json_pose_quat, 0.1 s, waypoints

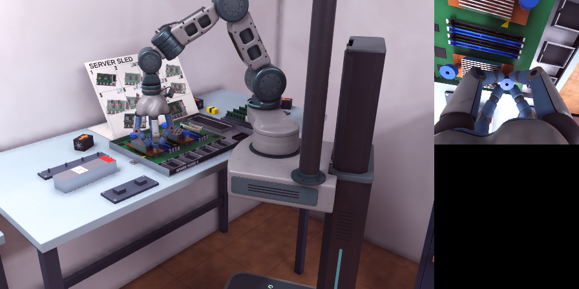R 445 34 64, 0 0 -100, -53 85 0, 21, tips 0 -19 157, 20 0 157, 0 21 157, -20 0 157. Base. Camera -149 1161 584, 30 -87 -39, -95 -32 0
{"arm": {"position": [0.445, 0.034, 0.064], "rotation": [0.000, -0.278, 0.961, 0.000], "gripper": 0.021, "thumb": [0.000, -0.019, 0.157], "index": [0.020, 0.000, 0.157], "middle": [0.000, 0.021, 0.157], "ring": [-0.020, 0.000, 0.157]}, "base": [0.000, 0.000, 0.000]}

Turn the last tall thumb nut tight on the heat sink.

{"arm": {"position": [0.446, 0.036, 0.065], "rotation": [0.002, -0.128, 0.992, 0.001], "gripper": 0.007, "thumb": [0.000, -0.011, 0.153], "index": [0.005, 0.000, 0.150], "middle": [0.000, 0.005, 0.150], "ring": [-0.006, 0.000, 0.150]}}
